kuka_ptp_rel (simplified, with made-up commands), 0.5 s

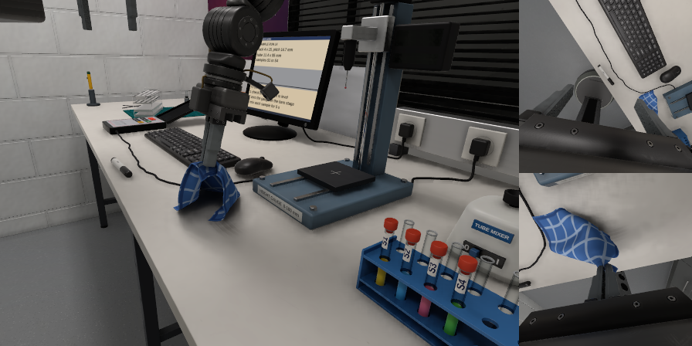R joints -65 121 11 141 -35 -17 12, 218 -368 121, -17 16 -97, -71 -71 0, 2. L joints 134 -11 -127 99 -38 36 -157, 455 -39 346, 0 0 -100, 0 -100 0, 110. Torso joints 782. Camera -274 -563 295, 92 19 -35, 22 -98 2

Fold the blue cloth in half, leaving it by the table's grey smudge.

R: PTP_REL {A1 4.01, A2 -15.14, A3 -10.77, A4 -3.89, A5 -1.09, A6 -4.11, A7 -17.11}
R: GRIP(1.8)
